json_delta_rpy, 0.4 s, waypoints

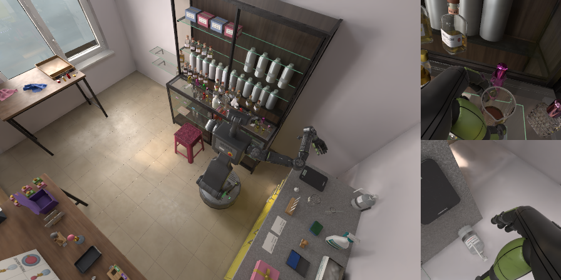R 363 -645 368, -57 -75 -33, 77 -33 -55, 96, tips 15 -12 123, 21 106 124, 4 106 125, -13 107 122, -28 104 102. L 602 -48 56, 30 -67 -68, -91 -42 1, 44, tips 14 -16 124, 23 -75 125, 6 -75 125, -10 -40 61, -21 -39 55. Base. Camera -832 -332 1688, 47 30 -83, 59 -81 4

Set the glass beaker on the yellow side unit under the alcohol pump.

{"right": {"position": {"x": -0.1, "y": -0.1, "z": -0.3}}, "left": {"position": {"x": -14.4, "y": 42.2, "z": 49.7}, "rotation": {"roll": 0.1, "pitch": 0.0, "yaw": 5.2}, "grip": 0.31, "thumb": {"thumb_x": 1.5, "thumb_y": -21.1, "thumb_z": -4.0}, "index": {"index_x": -1.0, "index_y": 11.3, "index_z": -1.9}, "middle": {"middle_x": -0.1, "middle_y": 9.5, "middle_z": -2.7}, "ring": {"ring_x": 0.0, "ring_y": -1.0, "ring_z": -4.0}, "little": {"little_x": -0.3, "little_y": -1.0, "little_z": -2.6}}}
